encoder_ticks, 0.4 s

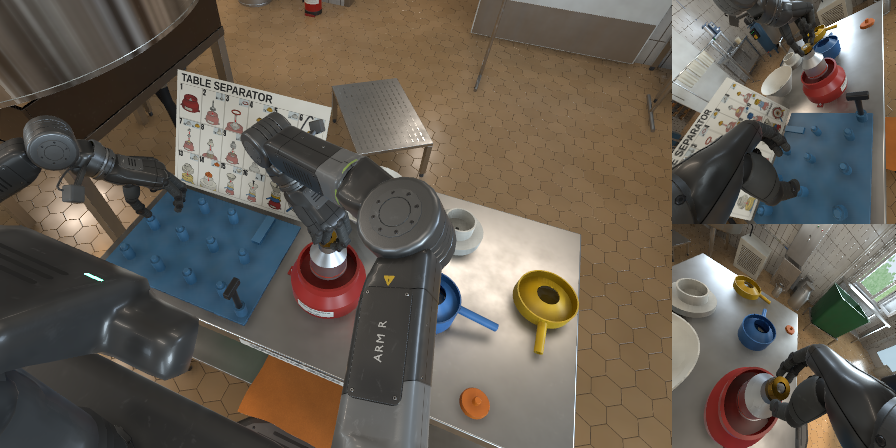R joints 111 -7 -111 65 109 -113 170, 469 -4 190, 0 0 -100, -24 -97 0, 32, tips 15 23 124, 25 70 126, 6 70 125, -10 43 56, -22 42 51. L joints 25 81 -11 118 97 -67 -15, 398 332 193, 1 0 -100, -71 70 0, 42, tips 15 -18 125, 23 -75 126, 6 -75 125, -10 -40 66, -22 -39 59. Torso joints 255. Base. Camera 62 -188 810, 56 23 -79, 39 -92 1
3306,1969,780,2792,3286,762,3977,32,15,23,124,25,70,126,6,70,125,-10,43,56,-22,42,51,2336,2975,1925,3395,3150,1287,1875,42,15,-18,125,23,-75,126,6,-75,125,-10,-40,66,-22,-39,59,255,0,0,2048

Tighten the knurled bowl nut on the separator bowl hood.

3322,2058,828,3045,3049,857,3692,37,15,21,124,25,73,126,6,73,125,-10,41,59,-21,40,54,2332,2975,1925,3396,3149,1290,1875,42,15,-18,124,23,-75,126,6,-75,125,-10,-40,65,-21,-39,59,257,0,0,2048
